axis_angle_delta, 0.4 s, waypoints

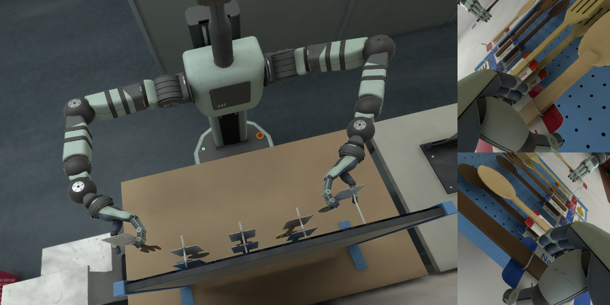R 579 -367 308, 99 5 -14, -4 100 1, 45, tips 12 7 104, 17 68 105, 3 62 104, -10 65 102. L 600 198 313, 99 -4 -16, 5 100 1, 45, tips 13 -11 104, 17 -71 105, 3 -64 104, -11 -66 101. Base. Camera 722 -81 1044, -42 3 -91, 22 97 -7

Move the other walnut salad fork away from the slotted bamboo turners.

right position: 0.0 0.0 0.0; gripper: 3.0; thumb: 0.0 1.4 -0.1; index: 0.0 -0.8 -0.1; middle: 0.0 -0.3 0.0; ring: 0.0 -0.3 0.0
left position: 1.0 -0.1 0.1; gripper: 2.9; thumb: -0.2 -1.3 -0.1; index: 0.1 0.8 0.0; middle: 0.0 0.2 0.0; ring: 0.0 0.3 0.0
base: 0.0 0.0 0.0
